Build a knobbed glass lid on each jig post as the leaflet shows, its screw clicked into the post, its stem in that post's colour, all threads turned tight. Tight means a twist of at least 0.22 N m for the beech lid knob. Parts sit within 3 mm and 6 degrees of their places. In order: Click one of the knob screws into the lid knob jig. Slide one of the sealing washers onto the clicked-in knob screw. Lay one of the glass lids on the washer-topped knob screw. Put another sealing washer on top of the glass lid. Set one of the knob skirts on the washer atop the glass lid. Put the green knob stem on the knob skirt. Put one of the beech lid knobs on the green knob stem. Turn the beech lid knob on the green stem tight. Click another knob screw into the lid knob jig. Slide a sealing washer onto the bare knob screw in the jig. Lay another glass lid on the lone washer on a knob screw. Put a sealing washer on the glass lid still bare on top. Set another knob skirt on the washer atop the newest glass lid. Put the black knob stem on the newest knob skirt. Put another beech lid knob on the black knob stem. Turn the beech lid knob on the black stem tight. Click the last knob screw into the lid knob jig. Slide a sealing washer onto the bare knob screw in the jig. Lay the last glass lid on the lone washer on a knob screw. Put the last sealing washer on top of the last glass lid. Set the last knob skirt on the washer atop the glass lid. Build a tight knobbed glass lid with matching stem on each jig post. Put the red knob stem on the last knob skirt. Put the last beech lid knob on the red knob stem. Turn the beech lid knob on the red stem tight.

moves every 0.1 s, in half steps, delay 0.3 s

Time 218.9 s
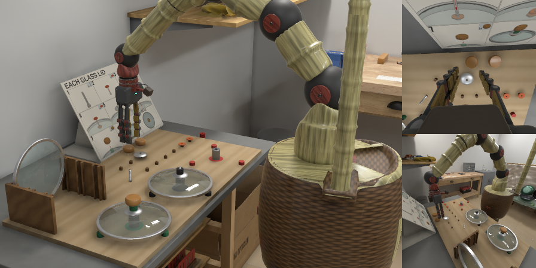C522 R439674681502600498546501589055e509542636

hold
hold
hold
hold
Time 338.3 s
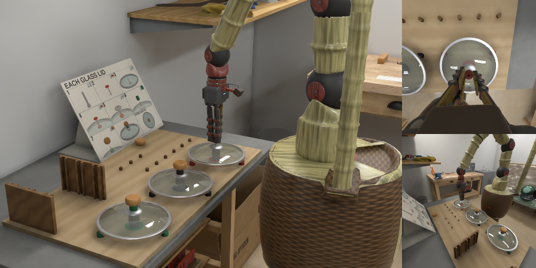C522 R514670670501600499546501589019e552515626

hold
hold
hold
hold
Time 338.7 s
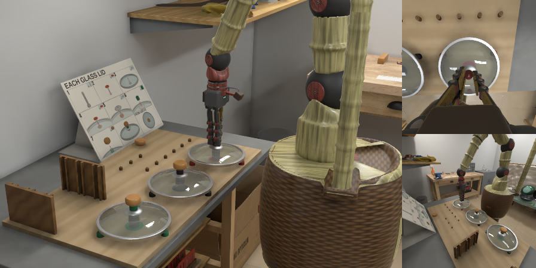C522 R514672670500600499546501589020e552515626

hold
R498482499
R493470502500500500522
R475464510
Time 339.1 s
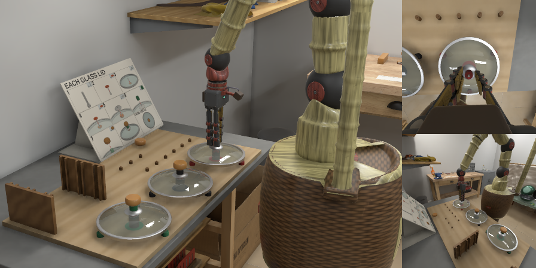C522 R514672670501600499546501589032e552515626

R455472517
R431480530
R414486536
R407494538
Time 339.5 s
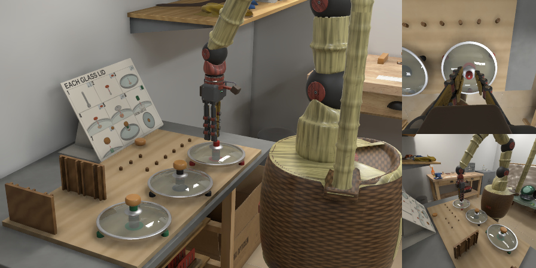C522 R511667672501600499546501589032e553514625

R407498538
R409502539
R408504541
R409508539
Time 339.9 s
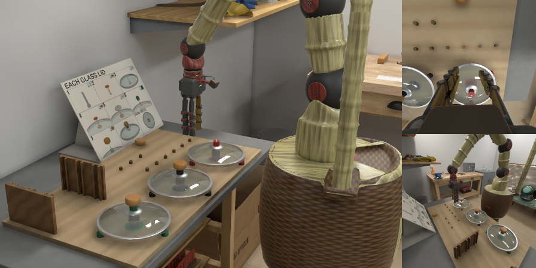C522 R492665680502600499546501589054e544518629

R409510539
R407514538
R410518537
R417520533
